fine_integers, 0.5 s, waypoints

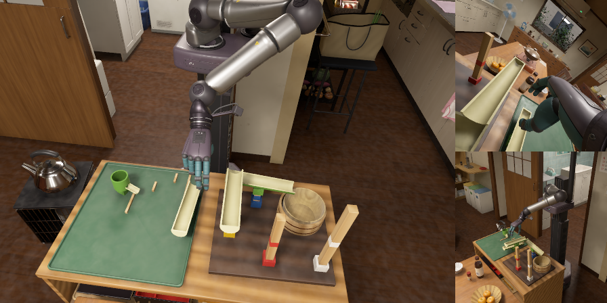R 545 112 215, 28 10 -96, 95 9 29, 63, tips 15 8 124, 23 86 126, 6 86 125, -10 41 66, -21 39 60. Base. Camera 1071 245 853, -71 -10 -70, -18 98 4
54476,11161,21494,19895,22083,3922,6309,1523,777,12440,2348,8591,12557,640,8581,12500,-971,4068,6571,-2138,3905,5953,0,0,0

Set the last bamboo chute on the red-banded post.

53813,7869,17831,27596,13965,5072,6304,1530,786,12442,2348,8595,12549,642,8570,12497,-973,4069,6497,-2124,3907,5893,-2,5,0
